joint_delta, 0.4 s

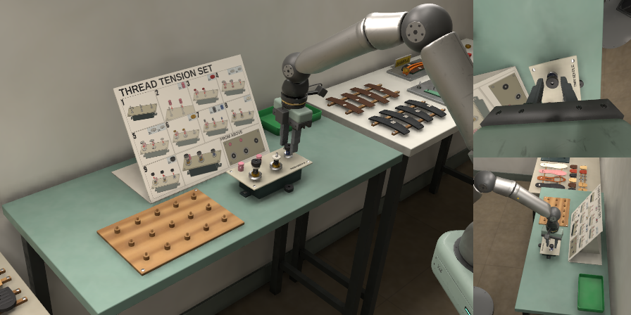R joints 55 38 4 87 -3 54 -76, 395 -461 940, 0 0 -100, -43 90 0, 34. Torso joints 517. Base. Camera 745 866 1685, -13 -85 -50, -99 13 4

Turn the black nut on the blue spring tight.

R569507602499423506121484 B500500500
